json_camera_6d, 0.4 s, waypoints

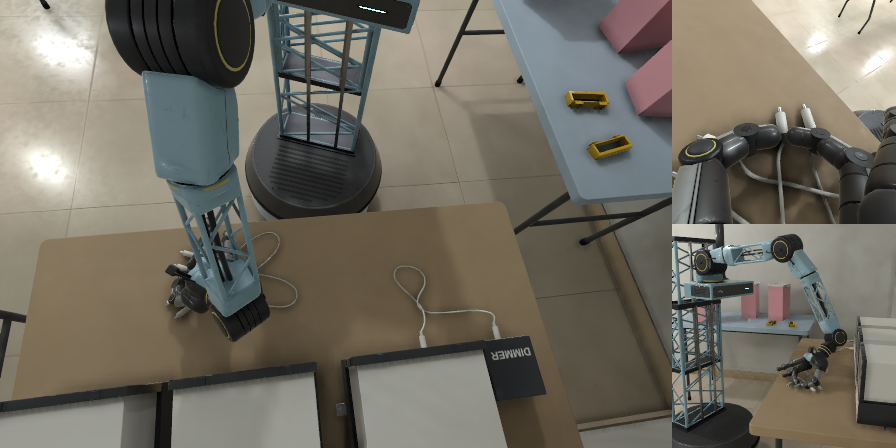R -355 108 872, -65 -19 74, 51 -83 24, 5, tips 0 -16 158, 30 118 162, 0 13 160, -30 120 160. Camera 883, 7 -38 -92
{"arm": {"position": [-0.355, 0.108, 0.872], "rotation": [-0.567, -0.527, -0.633, 0.506, -0.829, 0.237], "gripper": 0.005, "thumb": [0.000, -0.016, 0.158], "index": [0.030, 0.118, 0.162], "middle": [0.000, 0.013, 0.160], "ring": [-0.030, 0.120, 0.160]}}

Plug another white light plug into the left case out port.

{"arm": {"position": [-0.355, 0.109, 0.872], "rotation": [-0.566, -0.528, -0.633, 0.506, -0.829, 0.239], "gripper": 0.000, "thumb": [0.000, -0.003, 0.150], "index": [0.030, 0.106, 0.170], "middle": [0.000, -0.008, 0.147], "ring": [-0.030, 0.111, 0.167]}}
